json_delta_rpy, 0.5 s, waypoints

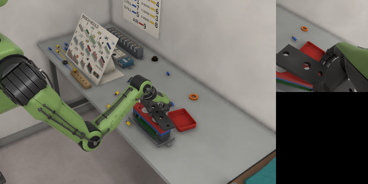R 607 -209 161, 1 7 -100, 96 -27 -1, 52, tips 14 13 125, 23 80 126, 6 81 125, -10 43 56. Base. Camera -189 -954 1085, 54 59 -60, 75 -66 2

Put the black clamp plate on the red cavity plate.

{"arm": {"position": {"x": 19.2, "y": 55.7, "z": -12.8}, "rotation": {"roll": 0.1, "pitch": -0.6, "yaw": 10.2}, "grip": 0.39, "thumb": {"thumb_x": 1.9, "thumb_y": 30.0, "thumb_z": -6.1}, "index": {"index_x": -0.5, "index_y": -15.9, "index_z": -2.2}, "middle": {"middle_x": -0.3, "middle_y": -14.1, "middle_z": -3.2}, "ring": {"ring_x": 0.0, "ring_y": 0.1, "ring_z": 0.0}}}
